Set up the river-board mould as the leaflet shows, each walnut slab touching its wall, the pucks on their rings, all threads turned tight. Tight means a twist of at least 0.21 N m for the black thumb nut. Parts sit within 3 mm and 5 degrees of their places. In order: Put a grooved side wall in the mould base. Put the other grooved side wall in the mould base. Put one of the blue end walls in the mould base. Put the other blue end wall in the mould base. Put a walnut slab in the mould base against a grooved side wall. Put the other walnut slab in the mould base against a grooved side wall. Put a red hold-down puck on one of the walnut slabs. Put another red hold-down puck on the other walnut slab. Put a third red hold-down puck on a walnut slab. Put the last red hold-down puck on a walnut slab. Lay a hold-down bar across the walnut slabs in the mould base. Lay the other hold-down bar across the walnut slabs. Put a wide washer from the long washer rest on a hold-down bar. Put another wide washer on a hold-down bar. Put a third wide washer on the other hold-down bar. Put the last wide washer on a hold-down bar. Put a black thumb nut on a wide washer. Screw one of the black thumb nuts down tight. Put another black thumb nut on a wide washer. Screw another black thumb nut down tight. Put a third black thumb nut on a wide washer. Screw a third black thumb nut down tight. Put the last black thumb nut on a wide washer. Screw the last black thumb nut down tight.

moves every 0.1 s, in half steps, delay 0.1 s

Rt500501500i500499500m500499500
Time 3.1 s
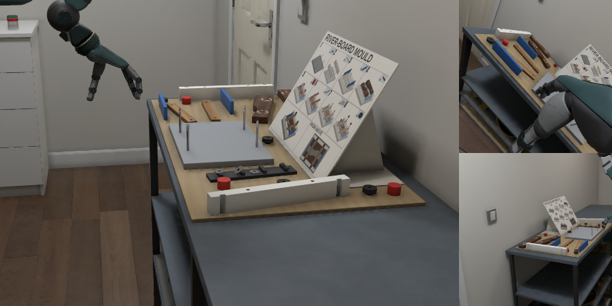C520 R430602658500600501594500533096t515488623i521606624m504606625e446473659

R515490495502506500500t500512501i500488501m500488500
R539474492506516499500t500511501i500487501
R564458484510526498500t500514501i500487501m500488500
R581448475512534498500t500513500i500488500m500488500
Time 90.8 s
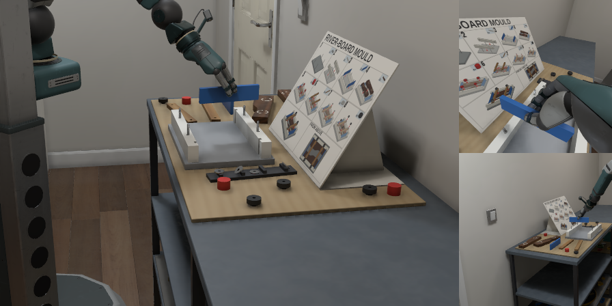C520 R505594645549582530539511409005t516535624i521556625m505555625e407490683

R505500414494508501500
R503500402491508500500
R498504395491508500500
R493512395491508500500
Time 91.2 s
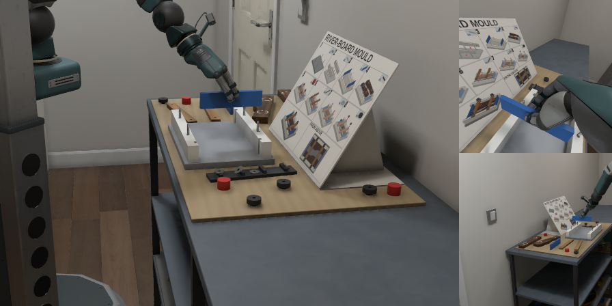C520 R506594629549583525535507407005t516535624i521556625m505555625e409493677

R492526401491508500500
R491536412493508499500
R491540439496506500500
R492538466
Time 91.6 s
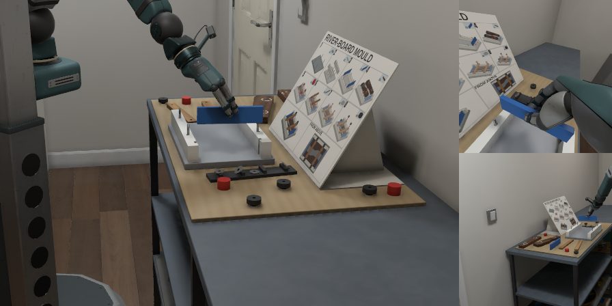C520 R505599609550585517529502404005t516535624i521556625m505555625e413499668

R494524485
hold
Rt500512496m499496498
R498498501
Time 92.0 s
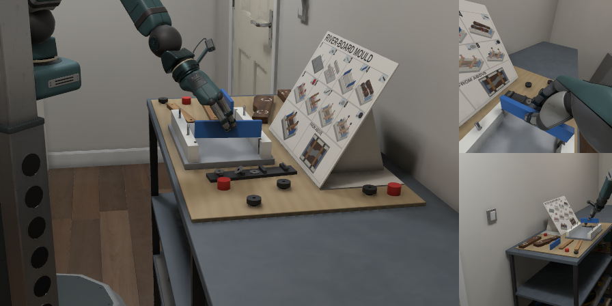C520 R504604605550585515528501404005t516535624i521556625m505555625e415502665

hold
R500498500500500500500
R500500500
R501504502499500498500
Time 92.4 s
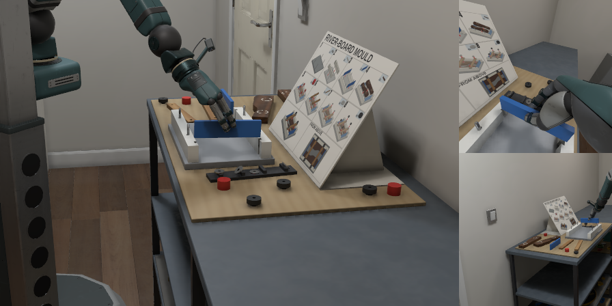C520 R504604605550585515528501404005t516535624i521556625m503555626e415502665

R502508504
R501510502
R500512500
R500514500
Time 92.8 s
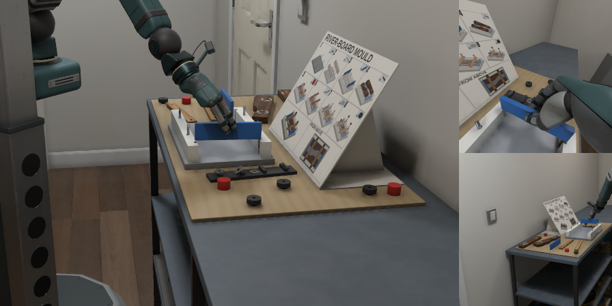C520 R504605605551585515528500404005t515535624i521556625m503555626e416503665

R500512500
hold
hold
hold
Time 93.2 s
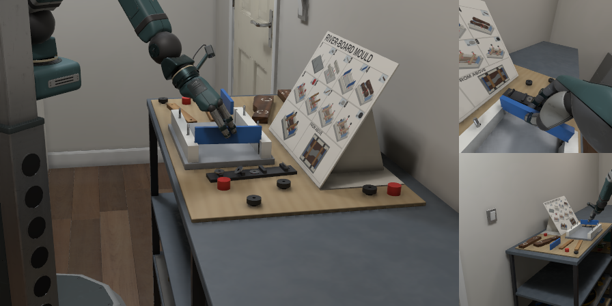C520 R505607605551585515528500404005t516535624i521556625m503555626e417504664

R500514500
R500528500
R500534500501500502500
R500530500
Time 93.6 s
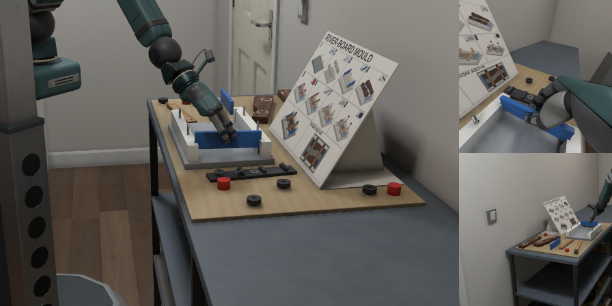C520 R505611605551585515528500404005t516535624i521556625m503555626e418506663

R498524501
R500518500
R500512500
hold
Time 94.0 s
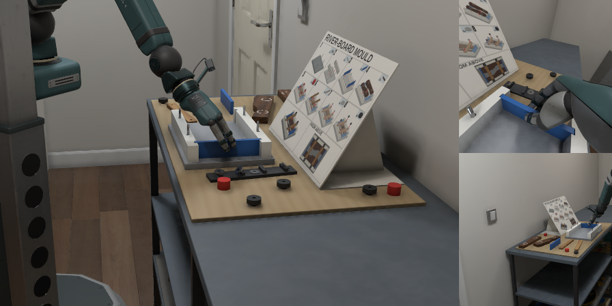C520 R505616605550585515528501404005t516535624i521556625m503555625e420508661

hold
Rt500506498i500496498m501498499
Rt500499500i500499500m500499500
Rt500498500i500502500m500502500
Rt500496500i500504500m499504500
Rt500495500i500507500m500509500
